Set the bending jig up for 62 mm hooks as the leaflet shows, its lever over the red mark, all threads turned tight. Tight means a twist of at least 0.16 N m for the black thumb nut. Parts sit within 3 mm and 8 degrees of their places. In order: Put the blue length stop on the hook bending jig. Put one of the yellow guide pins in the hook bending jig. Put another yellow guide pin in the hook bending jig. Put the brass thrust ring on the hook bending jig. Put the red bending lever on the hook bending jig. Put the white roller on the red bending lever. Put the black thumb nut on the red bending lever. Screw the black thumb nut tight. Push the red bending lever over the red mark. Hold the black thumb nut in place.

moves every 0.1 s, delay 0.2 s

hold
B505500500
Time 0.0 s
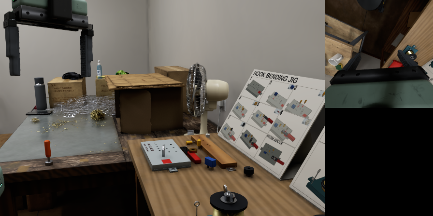C512 R455513379499599485574510566110e371458421

B518500500
B531500500
B536500500
B529500500
hold
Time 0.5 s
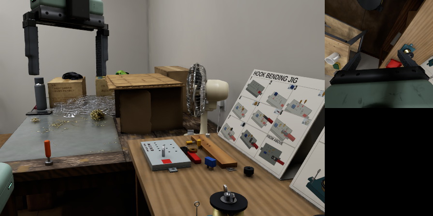C512 R466514382499599485574510566110e381458423

hold
hold
hold
hold
hold
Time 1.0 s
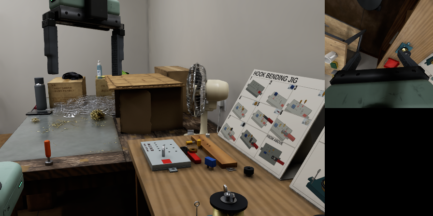C512 R468513382499599485574510566110e384458424

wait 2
R500505500e500505500
R500512500e500512500
R500520500e500518500
R500525500e500520500
R500525500e500520500
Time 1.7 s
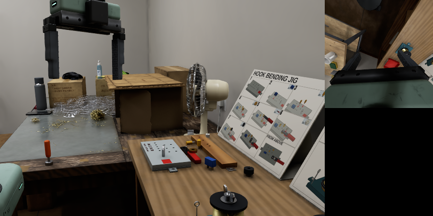C512 R468516382499599485574510566110e384460424

R500520500e500520500
R500518500e500520500
R500519500e500520500
R500517500e500520500
R500511500e500518500
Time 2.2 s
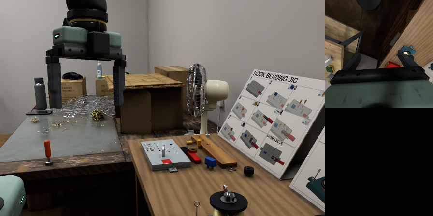C512 R468530382499599485574510566110e384473424

hold
hold
hold
hold
hold
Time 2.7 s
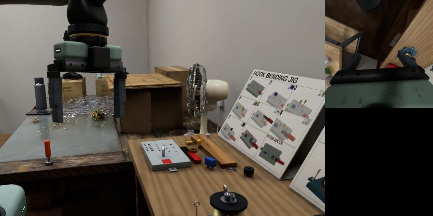C512 R468533382499599485574510566110e384478424

R502503507501503499500
R505506516502508498500
R510510530504514496500
R514514541505519494500
R515517547506522493500
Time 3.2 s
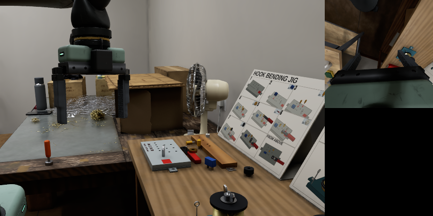C512 R471536389501599488582506557110e384478425

R516517549507523493500
R516517550507523493500
R517518550507524493500
R517517550507524493500
R517517549507524494500
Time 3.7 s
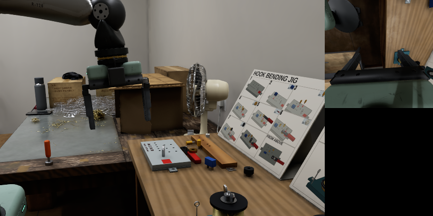C512 R480545416511599498598489516110e384478427

R516517550508524494500
R516518550510525495500
R516518550511526496500
R517517549512527497500
R516517549513527497500
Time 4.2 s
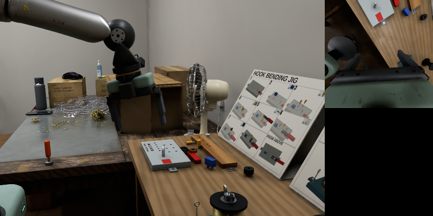C512 R489555444522597506593481468110e389478429

R517517550513527497500
R517517550513526497500
R517516549513526497500
R515515546512525498500
R514514541511522498500
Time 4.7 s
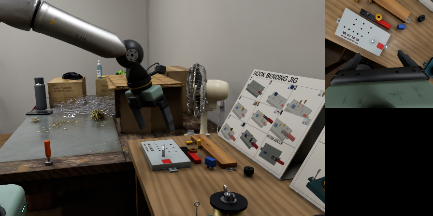C512 R498564471532594515563491423110e399480432

R510510529508516498500
R506506517505510498500
R503502507502505499500
R501501502
hold
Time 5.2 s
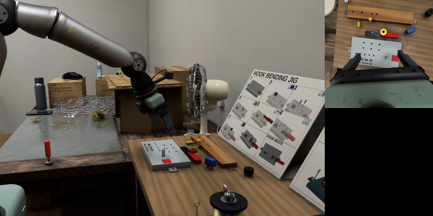C512 R503569485539591517541500409110e405482436

hold
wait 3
R505501497500499500460
R511502492500498500460
R521504484501497500460
R529506478501496499471
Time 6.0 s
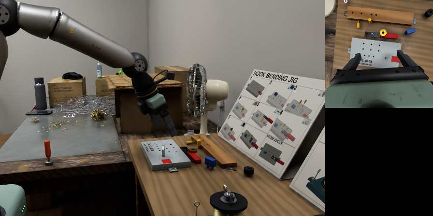C512 R504570484539591517541500409092e406483436

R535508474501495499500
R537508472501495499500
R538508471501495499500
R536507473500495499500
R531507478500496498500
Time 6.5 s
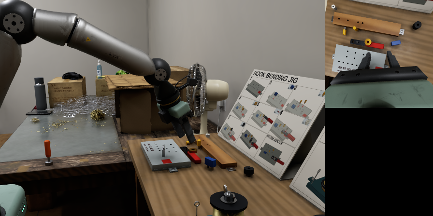C512 R522573471538590522549501413048e417487432

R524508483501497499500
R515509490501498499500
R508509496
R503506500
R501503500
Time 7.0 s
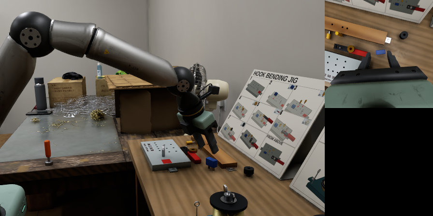C512 R535578461538589525554501416048e429495426

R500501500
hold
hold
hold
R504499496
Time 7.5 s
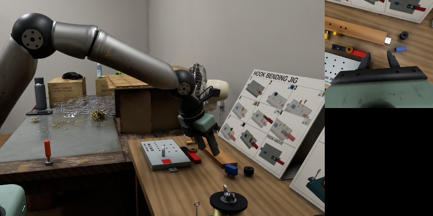C512 R535579461538589525554500416048e431495425

R509498489
R515496479
R521495473500499500500
R522496473
R518499478
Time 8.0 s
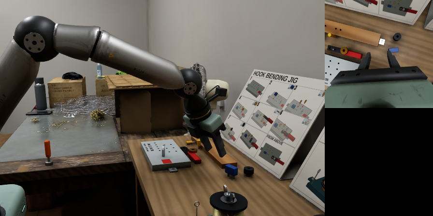C512 R542577453538589525555500416048e434499422

R512502487
R507506494499500500500
R503506498
R501504500
hold
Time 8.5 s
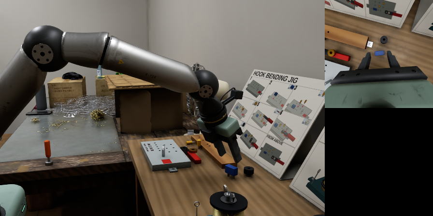C512 R547579447538589525555500417048e439503419

hold
hold
R501505501500498500500
R502511501500497500500
R503516501500497500500
R503517502
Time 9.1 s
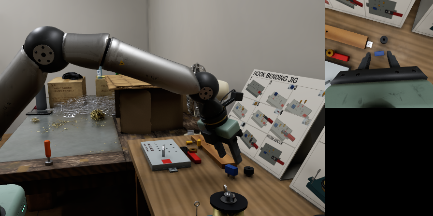C512 R548581447537589526557500418048e440504419

R503514502
R502510502
hold
hold
R500500500501500500475
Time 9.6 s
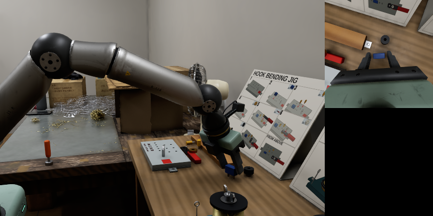C512 R549588448537589526558500419048e443507419

R500500500
hold
hold
hold
hold
R500497500
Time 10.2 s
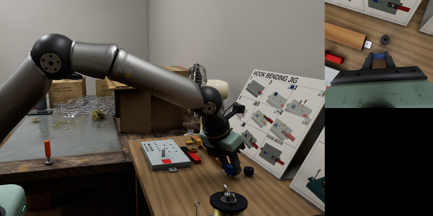C512 R549588448537589527558501419033e443507418

R500494500
R499489501
R496486503
R489486511500502500500
R482489519500504500500
R473494528499506500500
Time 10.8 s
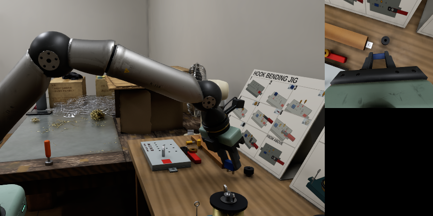C512 R548583449537589527558501419033e440504420

R467497534500508500500
R463498538500508500500
R463498537500508501500
R463498538500508501500
R463498538500508500500
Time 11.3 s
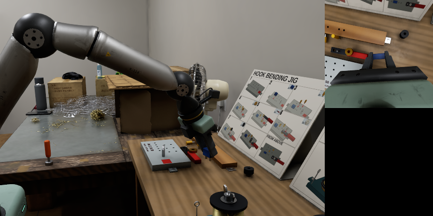C512 R531580466540589522547500412033e426492432

R463498538500508500500
R463499538500508501500
R463499538500508501500
R464499537500507500500
R467499533500507500500
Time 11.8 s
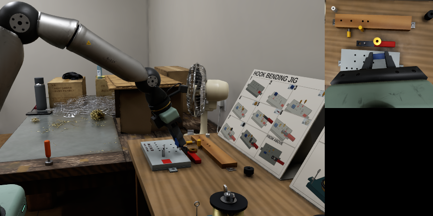C512 R511579487543589516533501406033e412486444

R473501527500506500500
R483504518500504500500
R491506510
R497506504
R499504501
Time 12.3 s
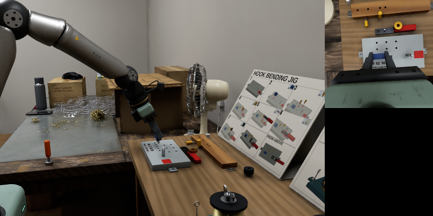C512 R497580501544589511523501403033e405485450

hold
hold
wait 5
R500501500
R500502500500501500500
R500504500
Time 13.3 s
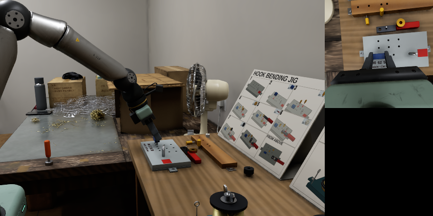C512 R497582502544589511523501403033e406485450

R500505500
R500504500
R500503500
R500502500
hold
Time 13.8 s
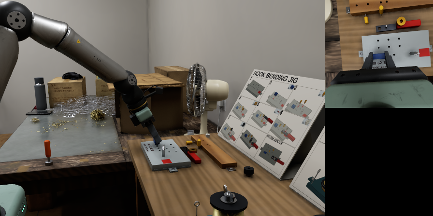C512 R497584502544589511522501402033e406486451

hold
R500502500
R500504500
R500505500
R500504500
R500503500
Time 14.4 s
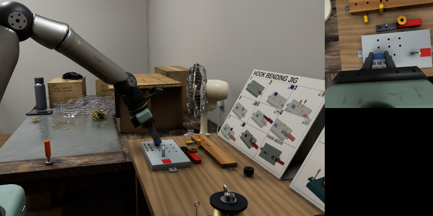C512 R497585502544589511522501402033e407486452

hold
hold
R499501500500500501515
hold
hold
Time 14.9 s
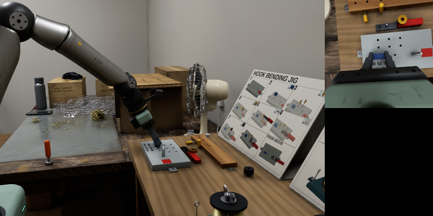C512 R497586502544589511522501402033e407486452

hold
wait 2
R500497500
R499493500
R499488500500500499500
R501485502500499499500
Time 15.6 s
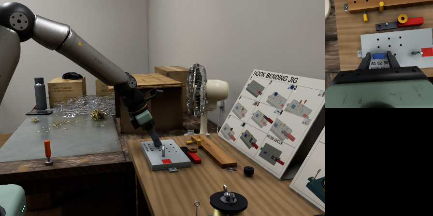C512 R496586502544589511522501402048e407486452

R510486507501498497500
R522490513502497494500
R535496520502496491500
R543501525502495490479e525515515
R542503525503495490500
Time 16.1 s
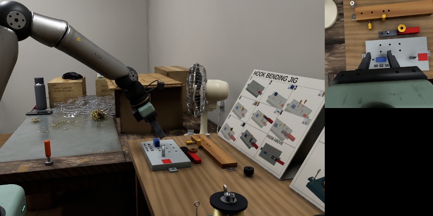C512 R501579505548587513525501403048e407486452

R537504520503496491500
R525506514502497494500
R515508508501498497500
R507506503
R503504501500500499500
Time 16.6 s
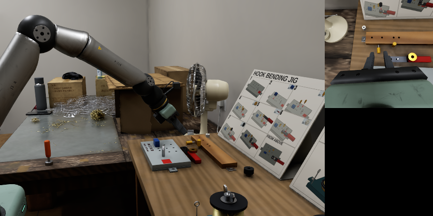C512 R521581516559578521532500405027e419494459

hold
hold
hold
R502506501500503500500
R504512501500505500500
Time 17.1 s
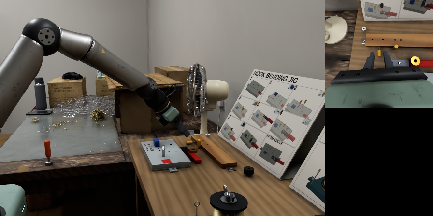C512 R523583517560577521533500406027e420496461

R505515502500504500500
R505515501
R504513501500501500500
R503510502
R502505501
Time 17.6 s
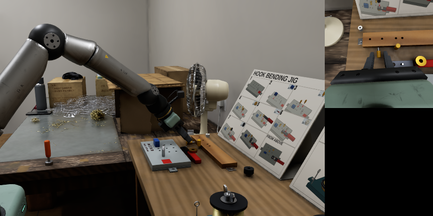C512 R525589518561577518528500404027e422499466

hold
hold
R500500500500500500473
hold
hold
hold
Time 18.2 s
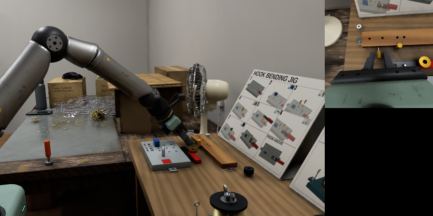C512 R526591518562577517527500404027e423500467

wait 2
R500497500
R500494499
R499489499
R499486499502501501500
R497486498506505504500
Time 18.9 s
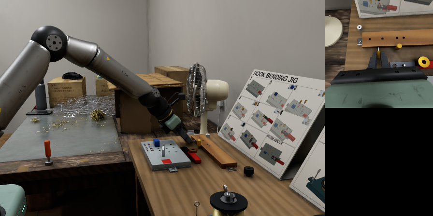C512 R526590518562577517527500404012e422499466

R495490495511509508500
R492494492516512512500
R491496489520515514500
R490498489522517516500
R489498489522517517500
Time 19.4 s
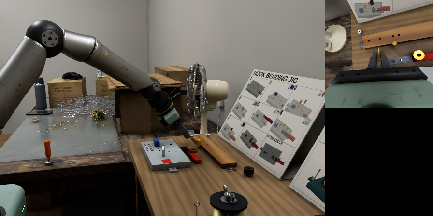C512 R523584515554581524510522403012e423495456

R490497489522517517500
R490497489522517516500
R490497489522517517500
R490497488521517518500
R490498488518517520500
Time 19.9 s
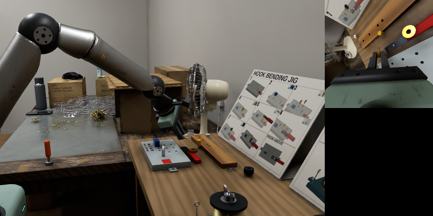C512 R517583509540581543468556424012e426493439

R489498489516517522500
R489498489515516524500
R489497488514516526500
R490497488513516526500e505503485
R490497488513515525500
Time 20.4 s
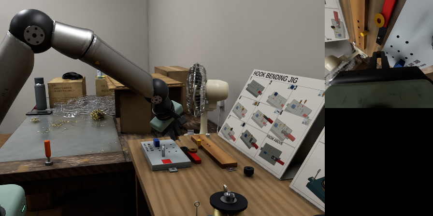C512 R512581503526578557429555456012e427493431

R490497488513515525500
R490497489513515525500
R491498490511513522500
R493500492509511518500
R496503495506507512500
